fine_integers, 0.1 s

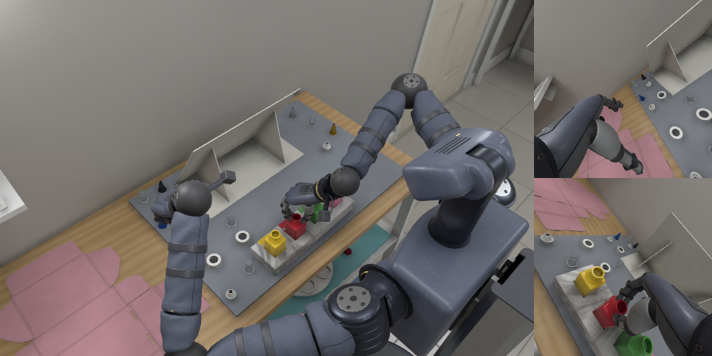R 425 20 977, 6 -1 -100, 90 44 4, 21, tips 15 28 124, 24 64 126, 6 64 126, -10 42 56, -22 42 51. L 518 322 1128, 0 0 -100, -100 0 0, 96, tips 15 12 123, 23 -106 124, 6 -106 125, -10 -40 69, -21 -39 63. Base. Camera -85 600 1985, 50 -45 -74, -67 -74 1
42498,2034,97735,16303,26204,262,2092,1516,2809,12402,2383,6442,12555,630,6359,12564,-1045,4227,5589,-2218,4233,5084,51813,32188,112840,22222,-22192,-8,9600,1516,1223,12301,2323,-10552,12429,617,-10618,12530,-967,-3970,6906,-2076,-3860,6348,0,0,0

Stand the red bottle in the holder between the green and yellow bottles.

42471,2063,97706,16306,26213,253,589,1716,4109,12102,2283,5642,12355,530,5660,12264,-1066,4249,5577,-2179,4232,5069,51810,32188,112849,22223,-22194,-6,9600,1516,823,12401,2323,-9852,12529,617,-10218,12530,-1007,-3986,6624,-2076,-3860,5948,3,0,-2
